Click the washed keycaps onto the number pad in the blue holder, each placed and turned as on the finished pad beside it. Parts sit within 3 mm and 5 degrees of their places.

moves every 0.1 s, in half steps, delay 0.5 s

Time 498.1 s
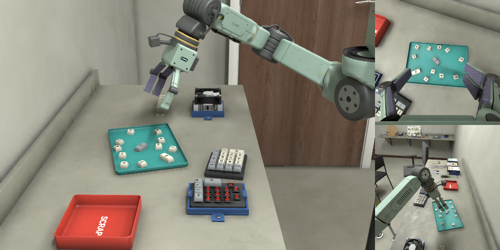C523 R479594514458589483463500593101e560578585

R501526506514446490461e481486484
R501526506516444491500e484474485
R501526508518442493500e490462486
R501526506517444497500e490466486
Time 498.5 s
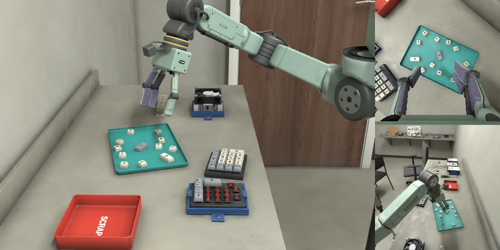C523 R479599516476594476429500571065e555582582

R501526506516446499500e494460487
R501526504516446499500e491464484
R499526504518446501500e488482486
R499524504516452503500e490496490
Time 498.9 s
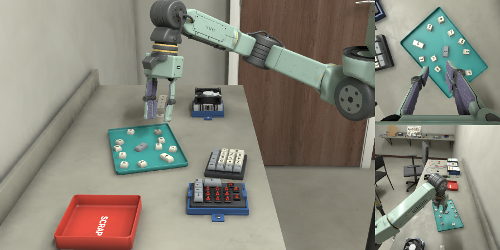C523 R480605517492598479407500536029e552578579

R500520502512460502500
R500512500510472502500
R500508500506480501500
R500506500
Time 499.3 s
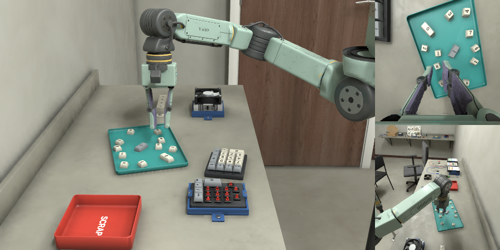C523 R480611518500600490400500496021e550571576

hold
R500500500500500500500
hold
hold
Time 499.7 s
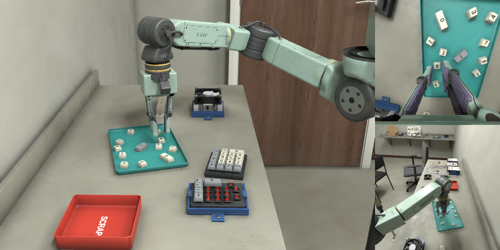C523 R480614519500600499405500470021e548571575

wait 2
R502510500
R502518500
R500520500
R498514500
hold
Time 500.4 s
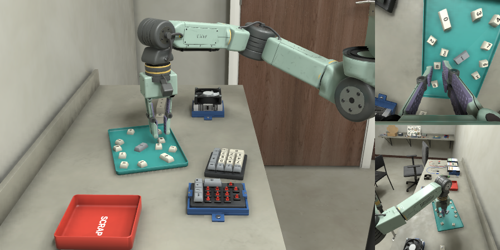C523 R480615519500600500406500467021e548572575

hold
R500500500502500500488
hold
R500500500500500500500
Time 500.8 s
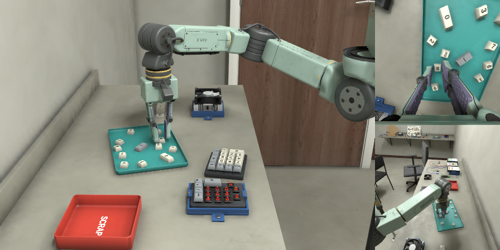C523 R480619519500600500405500467021e548573576

hold
hold
hold
hold
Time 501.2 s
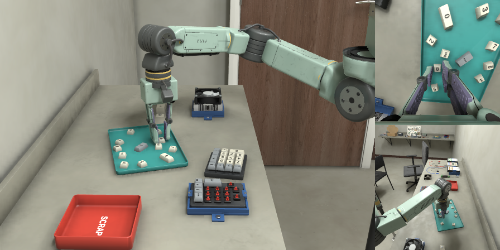C523 R480619519500600500405500467016e548573575

hold
R500480500
R503456496500502502500e509466498
R509434483500516512500e518448499
R518426467498532524500
R532436439491548539500
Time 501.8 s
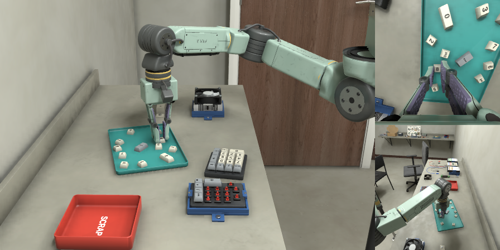C523 R480619519500600500405500467014e548573576

R544452415482560552500
R548476403471566550500
R547490401458568541500e519484506
R545498400451570522500e483504491
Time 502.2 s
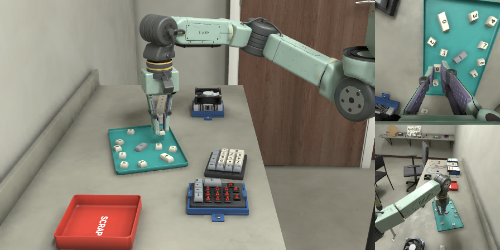C523 R481609517494600500403494475014e552564575

R545500396447570502500e458506472
R544502390445572488500e442500453
R543502390449572477500e424512437
R538502391461576460500e413504411
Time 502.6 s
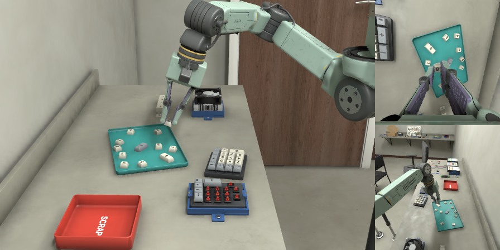C523 R490600498459591497410461521014e559557578

R536504393476578445500e400512382
R532502400495572438500e411498366
R525504417508560445500e436486370
R517502438511546459500e464480398
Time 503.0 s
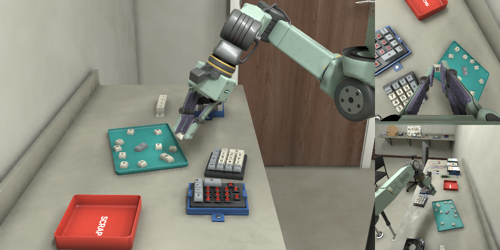C523 R499600476453588487437477574014e547558569

R514502458508532477500e482486432
R508500477504518491500
hold
R500500500500500500500
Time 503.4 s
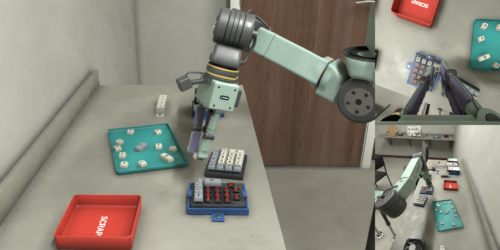C523 R505600454485599493483504598014e529557542

hold
hold
hold
hold
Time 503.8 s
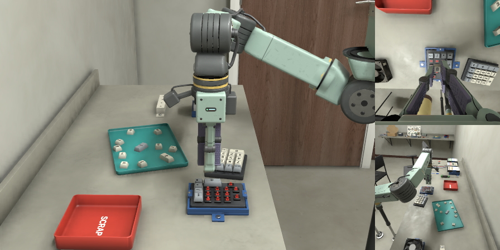C523 R508601446500600500504500600014e526555533

R498522500
R498540500
R500546500
R500540500500502500500
R500530500
R500520500
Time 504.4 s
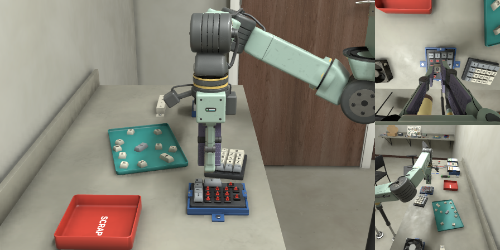C523 R508602446500600500503500600014e526556533

R500514500
R500510500500500500510
R500506500500500500504
hold
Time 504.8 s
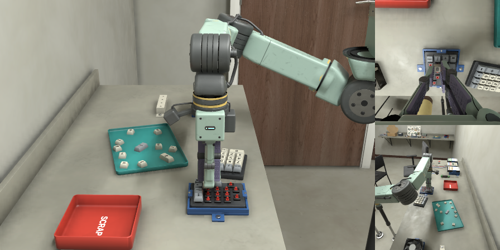C523 R508611446500600500504500600014e525559534

hold
hold
hold
R500502502500500500482
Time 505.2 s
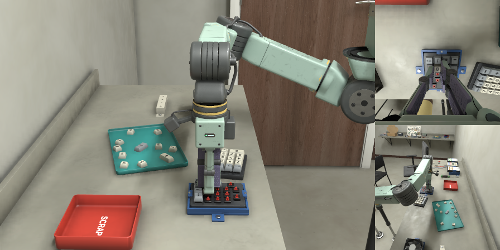C523 R508613446500600500504500600019e525560534

hold
hold
R500502500
hold
hold
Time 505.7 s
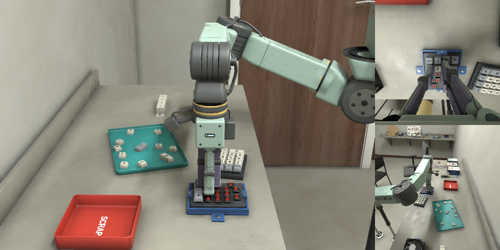C523 R508613446500600500504500600015e525560534

hold
hold
R500504500
R500512500
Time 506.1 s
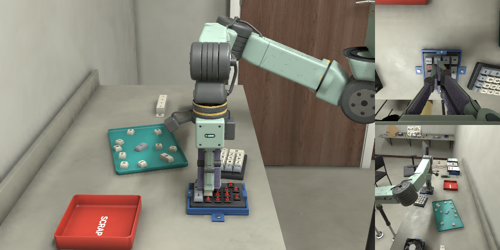C523 R508613446500600500504500600000e525560534

R500518500
R500526500
R500528500
hold
hold
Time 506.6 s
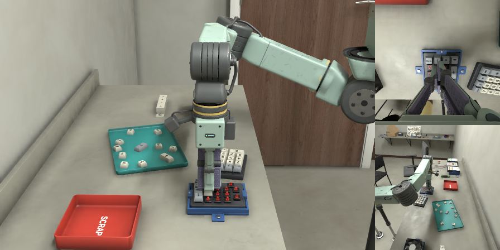C523 R508613446499600500504500600000e525560535

R498500502
R495478505500496498516
R485466516495484507500
R477468528490468521500
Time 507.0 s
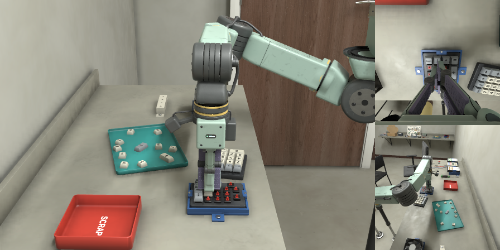C523 R508613446498600500504500600000e525560535

R468480541487450538500e525514576
R463488548488436553500
R462492550499428561500
R461494548511422561500
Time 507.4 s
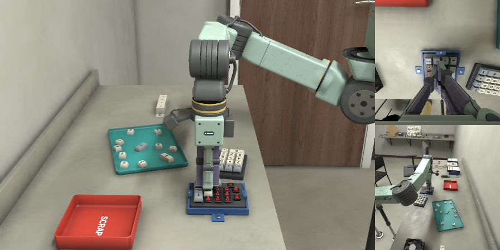C523 R506610447497600499499501600005e526559536

R459498545526422547500
R457500545537426531500
R457500545545428522500
R455500547549426521500
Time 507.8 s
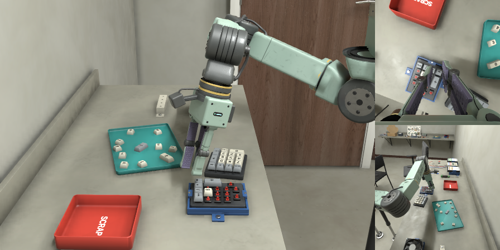C523 R499607457466593485456498590022e533563555

R455502545549428519500
R453500544550428517500
R456500543550428517500
R455500547552428516500
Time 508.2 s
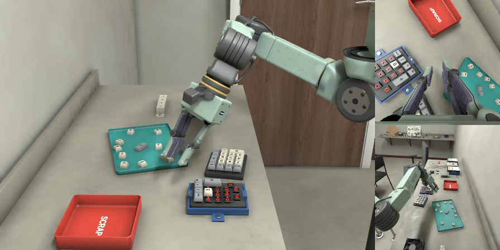C523 R490606467451586483420464548022e541565565

R455500547552428516500
R455500545550428513500
R455502545552426507500
R453504544551426497500
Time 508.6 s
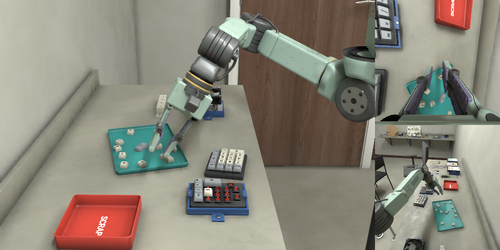C523 R481606477449585487416447486022e544564569

R454512542548426480500e476504477
R452518538543428463500
R458526531534430447500
R465530522525438442500
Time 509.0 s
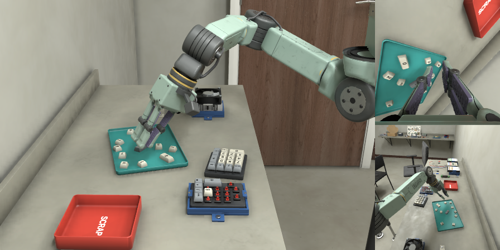C523 R471606487448585491444458429022e547562571

R479528512515450452500
R489524506507464471500
R495514503504480487500
hold
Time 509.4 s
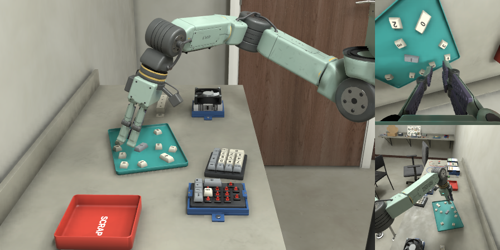C523 R462610495474597497484492402022e539563562

hold
hold
hold
hold
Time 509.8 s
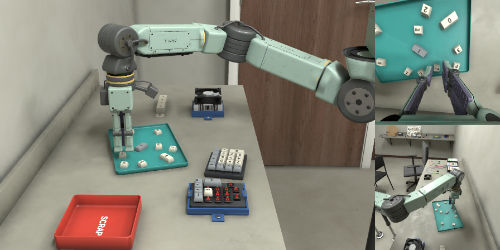C523 R459615497500600500511500401022e530567551

hold
R500510502
R500520502
R502522502
R502514500
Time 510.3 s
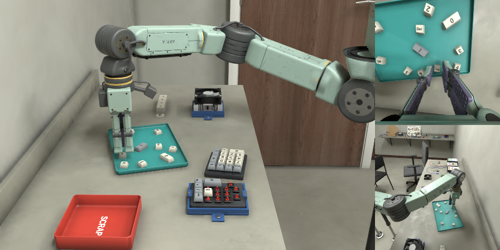C523 R459615497500600500511500401022e530567551

R500506500
hold
hold
R500500500500500500488
hold
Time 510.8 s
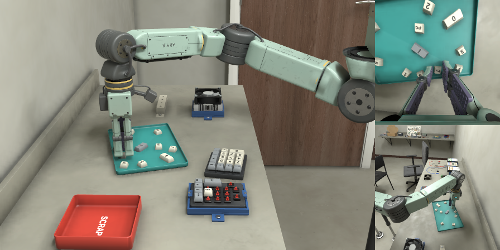C523 R459618498500600500511500401022e530569552

hold
hold
hold
hold
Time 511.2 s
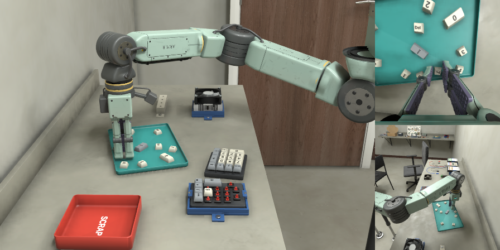C523 R459619498500600500511500401021e530569552

hold
hold
R500482498
R503460496500502502500
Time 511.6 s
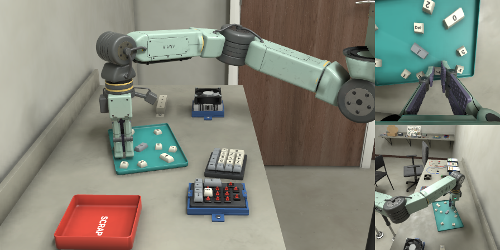C523 R459619498500600500511500401014e530569552

R512436488498512512500
R527426476493528525500
R546436458487542540500
R564452439478552551500e557476565
R577474425464560550500e544510561
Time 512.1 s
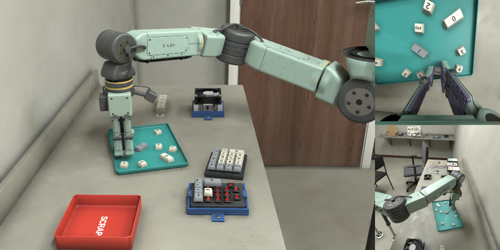C523 R459615497500600500511500401014e530567551

R580488419454564540500e529516544
R580498417450564519500
R576500416450562497500
R572502416453562481500
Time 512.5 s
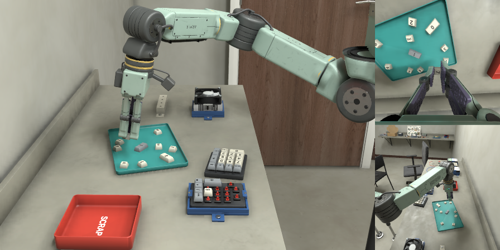C523 R468601488471596496484491402014e540558561

R573502414457562470500
R569502413472566454500e444496419
R566502415486568441500e429506387
R557504421503562438500e438498375
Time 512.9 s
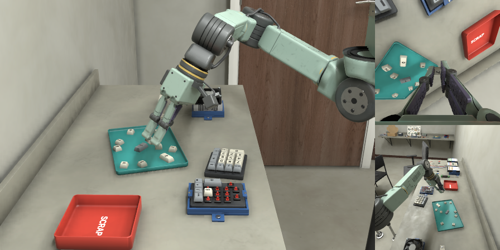C523 R484600471450585485447456428014e543560565

R547506433515554442500
R536502450516540458500
R525502466510528477500
R513500484506516491500
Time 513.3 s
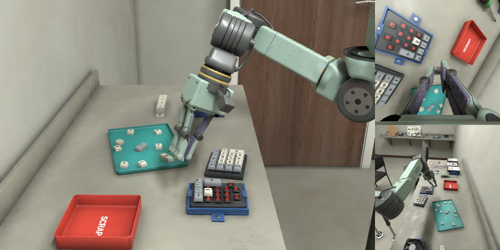C523 R499600452470594486410467473014e531559549

hold
hold
hold
hold
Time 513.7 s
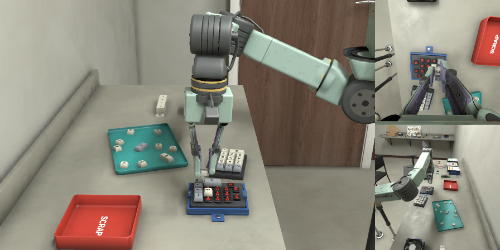C523 R506601441499600500400499502014e524556528

hold
hold
R500520498
R500540498
R500546500
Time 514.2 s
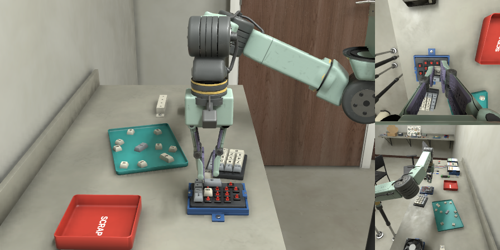C523 R507601440500600500400500504014e524556527

R500540500
R500530500
R500520500
R500512500
R500510500498500500510
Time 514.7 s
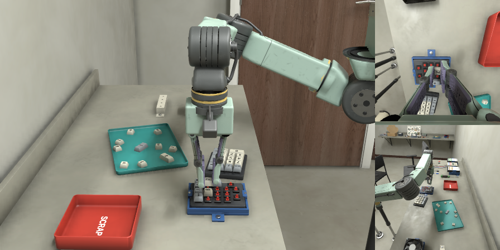C523 R507607440500600501400500504014e523559528

R500506500498500500504
R500502500500500500500
hold
hold
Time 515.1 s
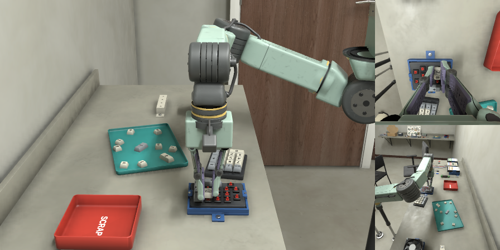C523 R507612440500600500400500504014e523561528

hold
R500502500500500500482
hold
R500500500
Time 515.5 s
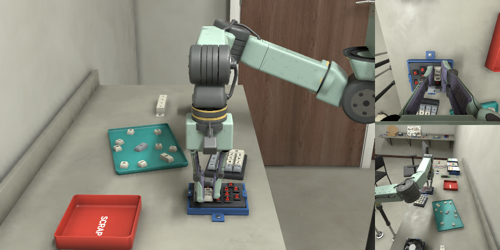C523 R507613440500600500400500504018e522561528

R500502500
hold
hold
R500504500
R500512500
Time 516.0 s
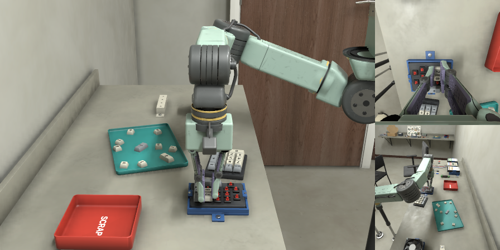C523 R507613440500600500400500504004e522561528

R500518500
R500526500
R500528500
hold
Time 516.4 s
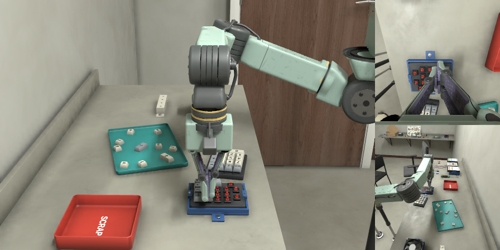C523 R507613440500600500400500504000e522561528

hold
R498500502
R493476507498502500516
R473464528493516507500
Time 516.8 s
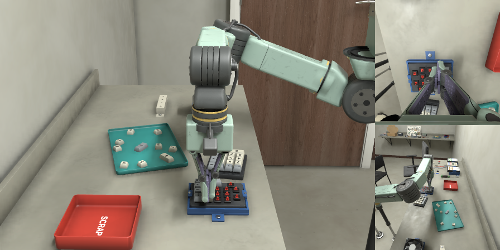C523 R507613440499600500400499504000e522561528

R455464549485532518500
R439480566475548534500
R427488576465562545500
R426492580459572545500e562504619
